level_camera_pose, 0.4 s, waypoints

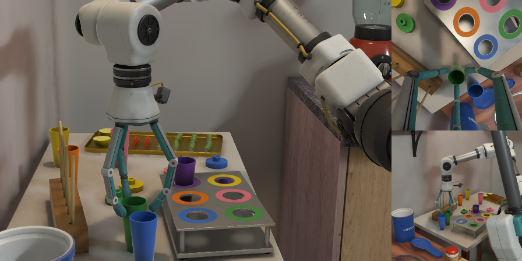R -96 418 1000, 0 100 0, 45 0 -89, 47, tips 0 -30 199, 26 15 199, -26 15 199. Camera 1301, 0 28 96, 100 -1 0
R476605500500600500545500411047t500500500i500500500m500500500

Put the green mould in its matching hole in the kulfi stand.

R476605500500600500545500411034t500506500i493496500m507495500
